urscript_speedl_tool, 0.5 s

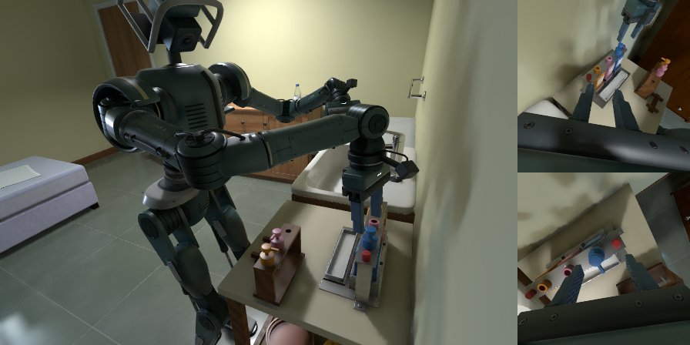R 203 347 479, 7 99 -8, -73 0 -69, 66. L 263 261 805, 3 53 -84, -100 1 -3, 30. Base. Camera 546, -3 42 91, 100 8 0

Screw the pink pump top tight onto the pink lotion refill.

speedl(in_tool([-0.012, 0.070, -0.040, 0.11, 0.38, -0.56]), a=5) # right
rq_move(69) # right
speedl(in_tool([0.000, 0.000, 0.000, 0.00, 0.00, 0.00]), a=5) # left
rq_move(186) # left
set_base([0.000, 0.000, 0.000])
